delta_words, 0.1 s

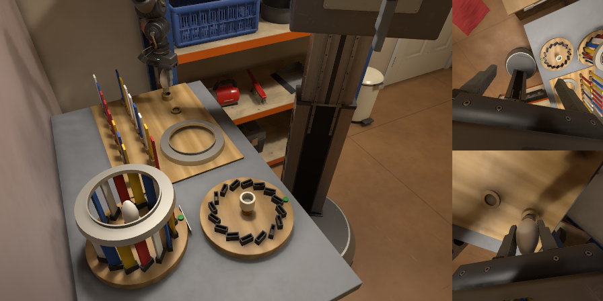R -235 669 1109, 0 100 0, -91 0 42, 36. L 288 213 461, 0 100 0, -99 0 14, 110. Base. Camera 759, 0 68 73, 100 0 0

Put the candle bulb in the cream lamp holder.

R right 4 up 12 near 40 ccw 7 close 4 L near 1 B500500500
